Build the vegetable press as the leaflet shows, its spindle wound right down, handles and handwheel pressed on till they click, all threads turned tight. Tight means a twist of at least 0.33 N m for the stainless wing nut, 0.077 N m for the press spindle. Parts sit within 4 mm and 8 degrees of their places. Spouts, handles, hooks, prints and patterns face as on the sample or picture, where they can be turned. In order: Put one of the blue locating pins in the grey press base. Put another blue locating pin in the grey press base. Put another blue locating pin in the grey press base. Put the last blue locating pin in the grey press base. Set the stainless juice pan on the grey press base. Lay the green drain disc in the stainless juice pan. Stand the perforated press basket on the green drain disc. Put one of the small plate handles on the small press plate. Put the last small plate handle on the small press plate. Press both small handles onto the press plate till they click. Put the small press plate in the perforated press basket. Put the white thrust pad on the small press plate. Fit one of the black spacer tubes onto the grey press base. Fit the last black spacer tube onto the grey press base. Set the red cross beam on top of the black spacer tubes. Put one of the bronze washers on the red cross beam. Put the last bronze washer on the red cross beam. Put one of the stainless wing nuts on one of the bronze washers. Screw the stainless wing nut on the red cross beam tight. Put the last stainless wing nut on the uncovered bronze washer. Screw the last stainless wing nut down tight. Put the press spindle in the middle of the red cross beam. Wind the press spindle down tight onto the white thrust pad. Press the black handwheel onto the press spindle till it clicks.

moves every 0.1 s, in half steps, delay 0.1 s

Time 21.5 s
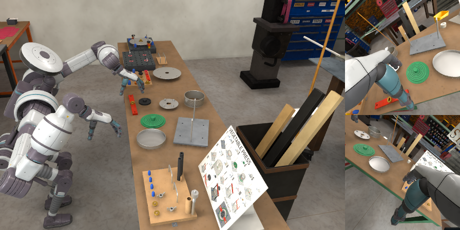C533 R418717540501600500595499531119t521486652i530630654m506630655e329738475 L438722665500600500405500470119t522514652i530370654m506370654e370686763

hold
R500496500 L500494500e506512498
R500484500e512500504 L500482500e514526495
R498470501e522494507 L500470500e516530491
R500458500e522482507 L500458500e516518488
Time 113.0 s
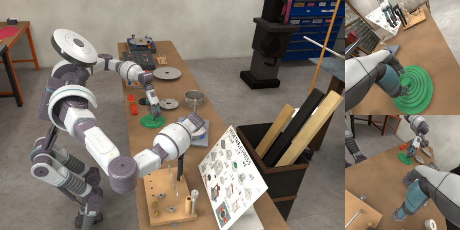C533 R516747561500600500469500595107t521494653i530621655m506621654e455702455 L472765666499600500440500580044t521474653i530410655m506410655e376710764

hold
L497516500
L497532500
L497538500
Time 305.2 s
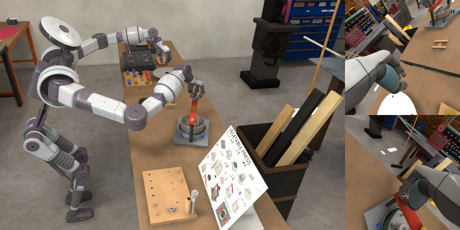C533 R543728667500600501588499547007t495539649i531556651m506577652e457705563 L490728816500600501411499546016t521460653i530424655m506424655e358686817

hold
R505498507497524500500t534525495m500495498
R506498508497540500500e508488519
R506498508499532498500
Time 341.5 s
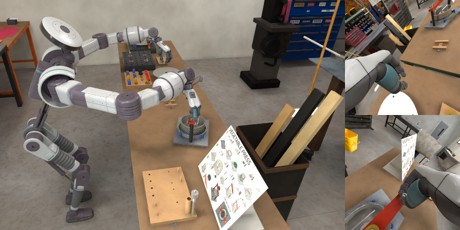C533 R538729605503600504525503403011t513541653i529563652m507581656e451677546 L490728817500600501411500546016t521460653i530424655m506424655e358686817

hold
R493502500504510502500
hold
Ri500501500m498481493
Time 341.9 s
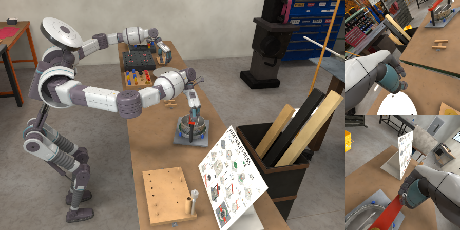C533 R538729605504600504520503402011t513541653i530563652m508581656e451675548 L490728817500600501411499546016t521460653i530424655m506424655e358687817

R493502500503502500500t515520494m499485495
R494502502502470499500t506507499i500500501m499495499e482476471
R493502500502434499500t500499500i500499500m500501500
R492502499502414499500i500500499e448494424
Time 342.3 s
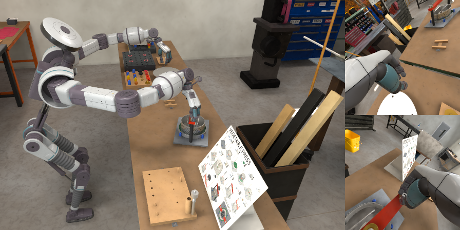C533 R538729606504600504536502407011t515541653i530564653m507580656e450673545 L490729817500600500411499546016t521460653i530424655m506424655e358687817

R493502497500406497500t497498500i500500499m501503500
R494502499500404497500i500500499
R493502500500410497500t498498499i500501499m500504500
R493502500500442497500t500494499i500509500m499505499
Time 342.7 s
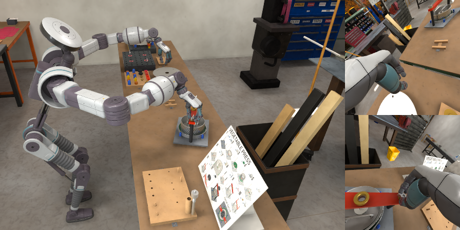C533 R537729606502600504586500449018t515537654i530567653m508582656e439674530 L490728816500600500411499546016t521460653i530424655m506424655e358687817

R494500499502476496500t503492499i500517501m499507499
Rt506494500i499518501m499503499
R501502502503498500500t506498500i500512501m499500499
R501502502t504501501i500502501m499497500
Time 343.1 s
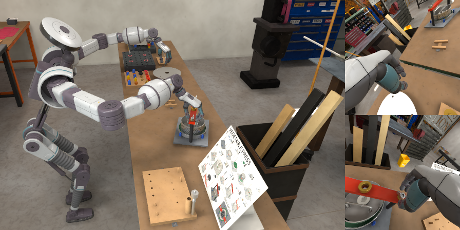C533 R536729606504600505593498464036t518530653i530585654m507588655e434676524 L490728816500600501411499546016t521460653i530424655m506424655e358687817

Rm499497500
Rm499497500
hold
hold
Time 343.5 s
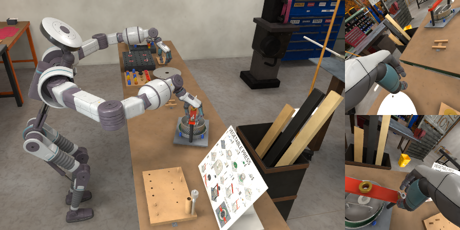C533 R536729606503600505594499465033t521531654i530585654m506585655e434676524 L490728816500600501411499546016t521460653i530424655m506424655e358687817

R500502503
hold
hold
hold
R500484500
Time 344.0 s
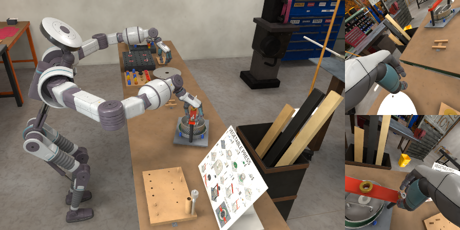C533 R536729606503600505594499465033t521531654i530584654m505584655e434677524 L490728816500600501411499546016t521460653i530424655m506424655e358687817

R500468500
R500460500
R500464500
R500478500
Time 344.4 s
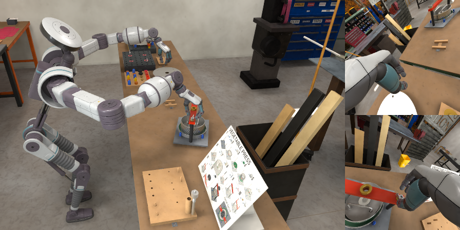C533 R536723606503600505594499465033t521531654i530584654m505584655e434675524 L490728816500600501411499546016t521460653i530424655m506424655e358687817

R500492500
hold
hold
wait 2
Re498488501
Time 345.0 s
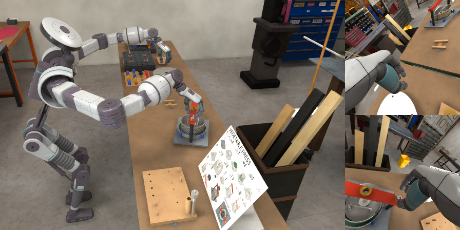C533 R536721606503600505594499465033t521531654i530584654m505584655e434675524 L490728816500600501411499546016t521460653i530424655m506424655e358687817

Re497474502
Re498468504
Re498470504
Re495464503
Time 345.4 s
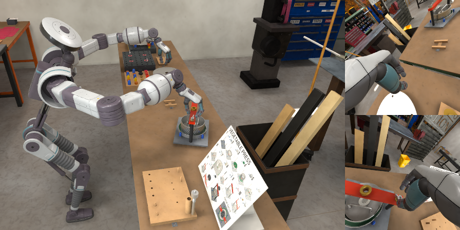C533 R536721606503600505594499465033t521531654i530584654m505584655e434671524 L490728816500600501411499546016t521460653i530424655m506424655e358687817

Re496466505
R500500500e497468507
Re493462505
R500500500
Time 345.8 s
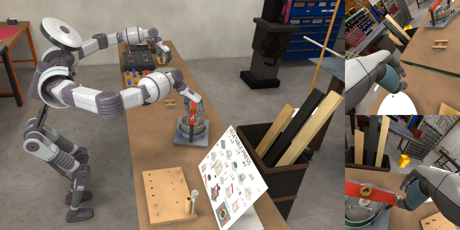C533 R536721606503600505594499465033t521531654i530584654m505584655e433664525 L490728816500600501411500546016t521460653i530424655m506424655e358687817

hold
hold
hold
R500492486500498500500t500497500i500503500m500503500
R497484468500496500500t500494500i500506500m500507500
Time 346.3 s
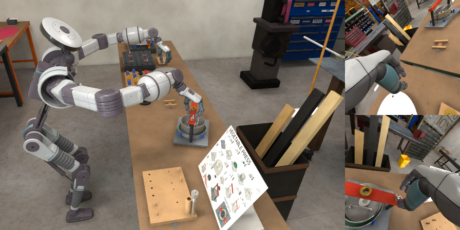C533 R536721606503600505594499465033t521531654i530584654m505584655e432661526 L490728816500600501411499546016t521460653i530424655m506424655e358687817

R496482439500494500500
R494488416498492501500e454518452
R493494400498490501500e445534443
R491498394500490500500e445550443
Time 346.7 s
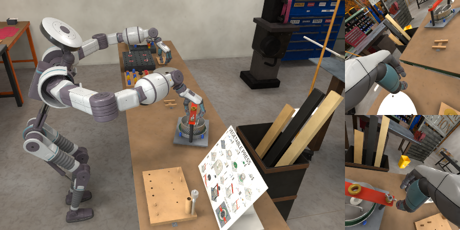C533 R536718595503600505595499469045t521526654i530590655m505591655e426663519 L490728817500600500411500546016t521460653i530424655m506424655e358687817

R493502390500490500500e443544447
R494504391498490501500
R492502393498488501500
R491504394498488501500
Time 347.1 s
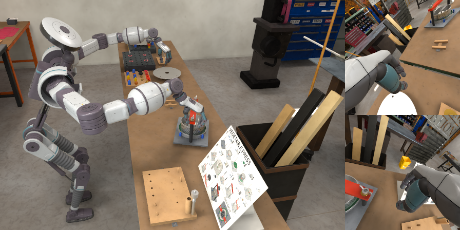C533 R535718572502600504597499476045t521525654i530590655m505591655e415672507 L490728816500600501411499546016t521460653i530424655m506424655e358687817

R492506393500490500500
R492504393500490500500
R492506393498490501500
R492504393497490500500
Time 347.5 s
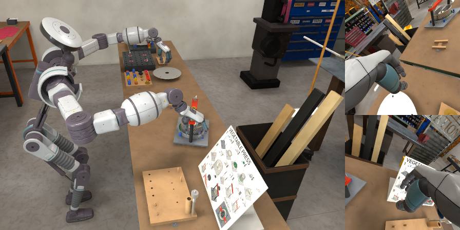C533 R534719550501600504599499484045t521525654i530590655m505591655e404679500 L490728816500600501411499546016t521460653i530424655m506424655e358687817

R492506393497490500500
R492506393498490501500
R492506393498490501500
R494504394500490500500
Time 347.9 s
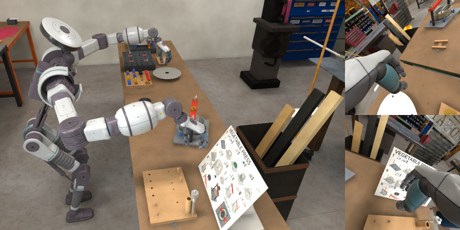C533 R533720527501600503600499492045t521525654i530590655m505591655e397683496 L490728817500600501411500546016t521460653i530424655m506424655e358687817

R492506393499490498500
R492506393497490500500
R492508393497490500500
R494510394498490501500
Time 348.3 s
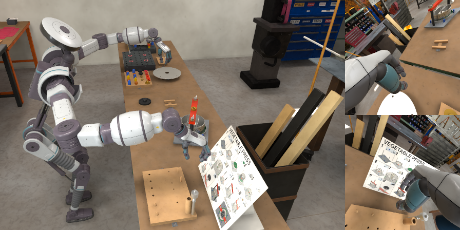C533 R532721504501600502600499499045t521525654i530590655m505591655e393685494 L490728816500600501411499546016t521460653i530424655m506424655e358687817

R492510393498490501500
R492512395497490500500
R493516400497490500500
R494518411497492500500e521486509 Le501500502
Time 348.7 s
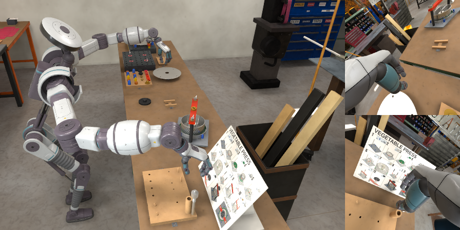C533 R531723482500600501600500507045t521525654i530590655m505591655e395685495 L490728816500600501411499546016t521460653i530424655m506424655e358687817

R497520436497494500500
R498518460499496498500
R499514481
hold
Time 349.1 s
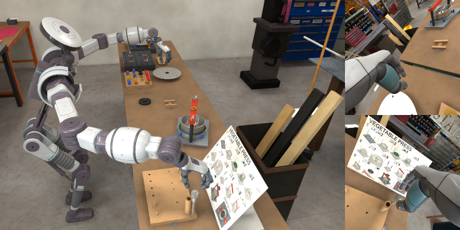C533 R530727467501600501599499512045t521525654i530590655m505591655e399683497 L490728816500600501411499546016t521460653i530424655m506424655e358687817

R500500500
hold
hold
hold
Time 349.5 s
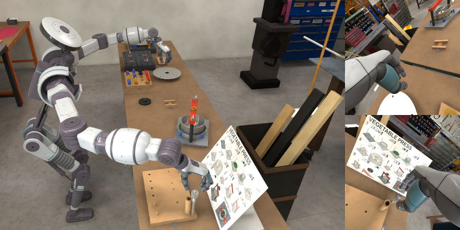C533 R530728467501600500599499512045t521525654i530590655m505591655e399683497 L490728817500600501411499546016t521460653i530424655m506424655e358687817

R501512502498500501500
R502528503
R502542503
R500548500
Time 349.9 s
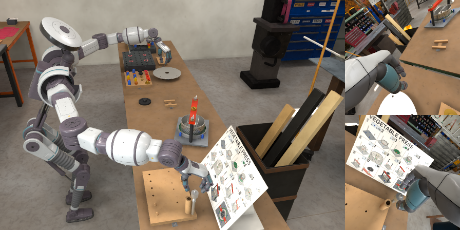C533 R530731467500600500599500512045t521525654i530590655m505591655e399683497 L490728817500600501411499546016t521460653i530424655m506424655e358687817

R500540500
R500528500t501505500i500499500m500498500
R501512502t501508500i500495500m500494500
R500506500
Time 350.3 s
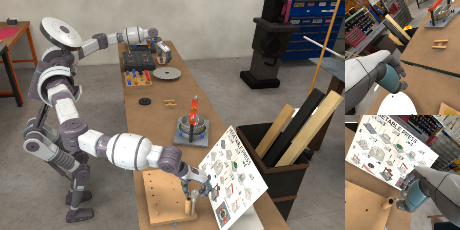C533 R531739467500600500599500512043t521527654i530590654m505590655e398685497 L490728816500600501411499546016t521460653i530424655m506424655e358687817

Rt500506500i500495500m500494500
Rt500505500i500495500m500494500
Rt500504500i500495500m500494500
Rt500505500i500495500m500494500
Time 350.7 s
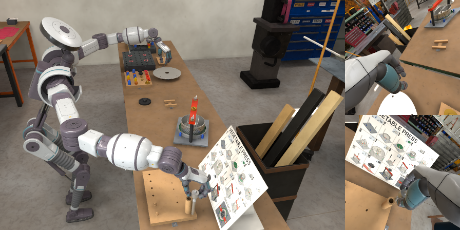C533 R531739467500600500599500512028t522535654i530583655m505583655e398685497 L490728816500600501411499546016t521460653i530424655m506424655e358687817

Rt500501499i500499500m500499499
Rt500511497i500495499m501497499
Rt501521493i500489496m501494497
Rt502527491i500484495m501491497
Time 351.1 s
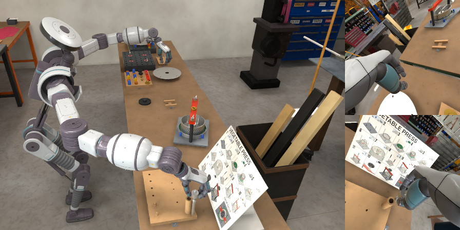C533 R531739467500600500599500512025t522536653i530582655m506581655e398685497 L490728816500600501411499546016t521460653i530424655m506424655e358687817

R500496500
R498480501m500490496
R498458501
R501430502
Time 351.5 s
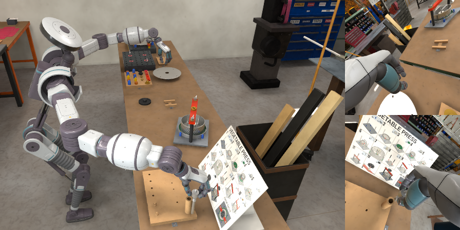C533 R530737467500600500599500512023t522538653i531581654m506581655e398685497 L490728816500600501411499546016t521460653i530424655m506424655e358687817

R501410502
R500404503
R500410503
R499430506500498500500e511476509
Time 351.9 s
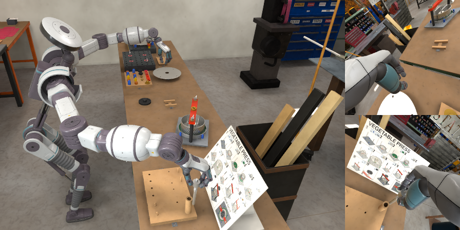C533 R531720467501600500599499512023t522538653i531581654m505581655e400682497 L490728816500600501411499546016t521460653i530424655m506424655e358687817

R502448516500494500500e509482506
R504458544500484500500
R505464573498474501500
R508464595500468500500
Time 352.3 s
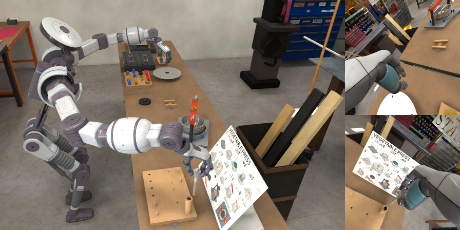C533 R531710473501600500598499520023t522538653i531581654m505581654e401679499 L490728816500600501411499546016t521460653i530424655m506424655e358687817

R508468605500464500500
R507472610501462502500
R507474610501460502500
R509476609501460502500
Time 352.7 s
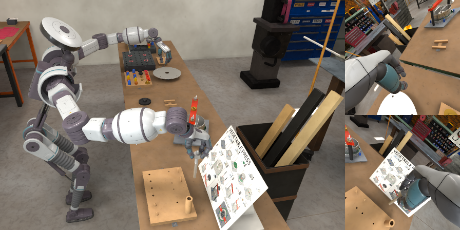C533 R532704495500600499590500545023t522538653i531581654m505581655e403678500 L490728816500600501411499546016t521460653i530424655m506424655e358687817

R510476611503460500500e526478519
R509478609503460500500
R507474610500460500500
R507476610500462500500
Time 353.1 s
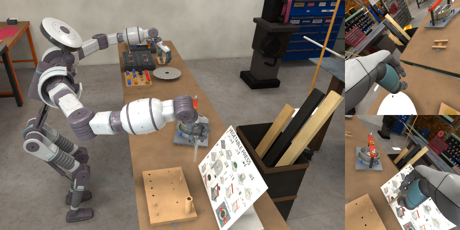C533 R533699517501600499573500568023t522538653i531581654m505581654e408674503 L490728816500600501411499546016t521460653i530424655m506424655e358687817

R508478612501462502500
R509480609503462500500
R510478611503460500500e545478536
R509478609501460502500e547472542
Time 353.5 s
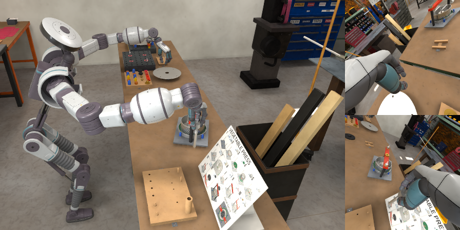C533 R534695540501600499551500586023t522538653i531581654m505581654e416671509 L490728816500600501411499546016t521460653i530424655m506424655e358687817

R509478609501462502500e550472546
R508478607500462500500e551478547
R509474609502462499500e554476552
R508480607501460502500e554482559
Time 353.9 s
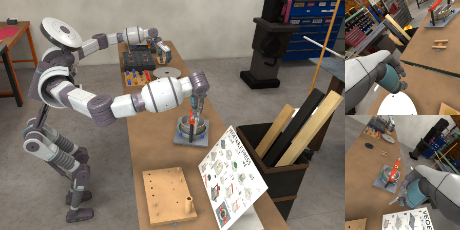C533 R536691563501600499525500597023t522538653i531581654m505581654e426666518 L490728816500600501411499546016t521460653i530424655m506424655e358687817

R509480609501462502500e555480564
R510476611500462500500e557476570
R509478609500462500500e552480573
R508478607500462500500e554480579
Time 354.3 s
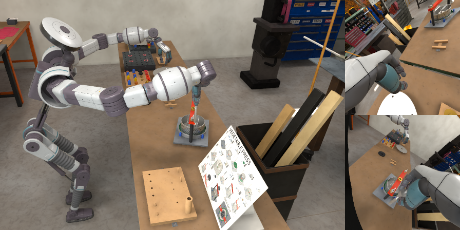C533 R537687586501600499497501600023t522538653i531581654m505581654e437662531 L490728816500600501411499546016t521460653i530424655m506424655e358687817

R508480607500460500500e551482586
R507486610500460500500e553488592
R509488609500462500500e549488597
R509492609500462500500e547488604
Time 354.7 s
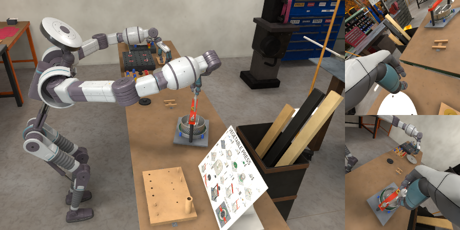C533 R538684609501600500468500595023t522538653i531581654m505581654e448658549 L490728816500600501411499546016t521460653i530424655m506424655e358687817

R508500607498462501500e545492612
R506514599500464500500e538498603
R506528584500470500500
R503534549500482500500
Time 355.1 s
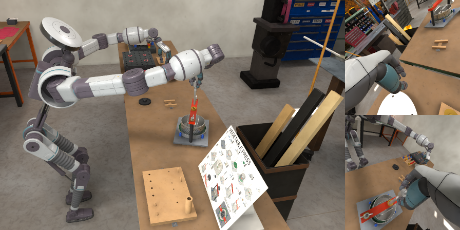C533 R540686630501600500444500583023t522538653i531581654m505581654e457657571 L490728817500600501411499546016t521460653i530424655m506424655e358687817

R501532522
R498520501500498500500
R498504497
R499496498
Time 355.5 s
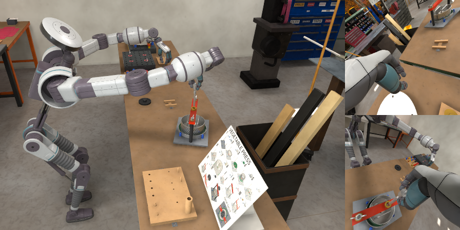C533 R540692635500600500439500580023t522538653i531581654m505581654e460660577 L490728816500600501411499546016t521460653i530424655m506424655e358687817

hold
hold
hold
hold
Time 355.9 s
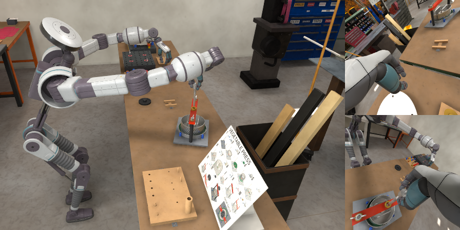C533 R540692635500600500439500580023t522538653i531581654m505581654e460660577 L490728817500600501411499546016t521460653i530424655m506424655e358687817

hold
R497496500
R497494500
R499494498t502524493i499484495m501490496
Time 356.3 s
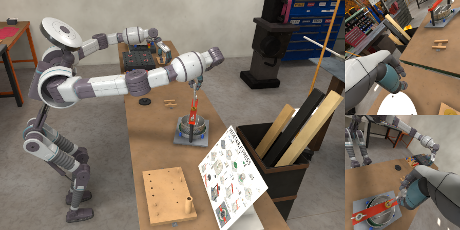C533 R540692635500600500439500580023t522538653i531581654m505581654e460660577 L490728816500600501411499546016t521460653i530424655m506424655e358687817

R499496498
hold
hold
R500504497503500500500
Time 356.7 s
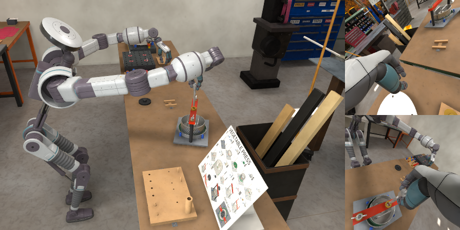C533 R540692635500600500439500580023t522538653i530581654m506581654e460660577 L490728816500600501411499546016t521460653i530424655m506424655e358687817

R501512494504500499500
R501512494
R499506498
R498506501
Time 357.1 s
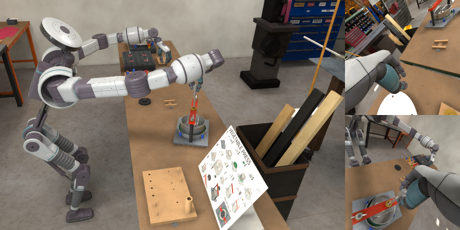C533 R540694634501600502439499580023t522538653i530581654m506581654e460662575 L490728816500600501411499546016t521460653i530424655m506424655e358687817

R498514501
R497528500
R499542498e497516482 Le500502500
R500562497e496520481
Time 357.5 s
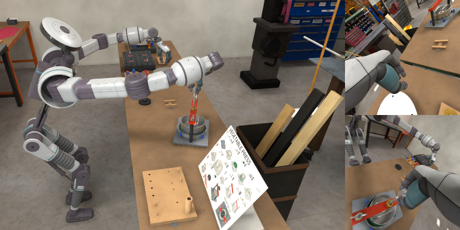C533 R540699634501600502439499580023t522538653i530581654m506581654e460664574 L490728817500600501411499546016t521460653i530424655m506424655e358687817

R500574500
R498574501
R498562501
R499542498
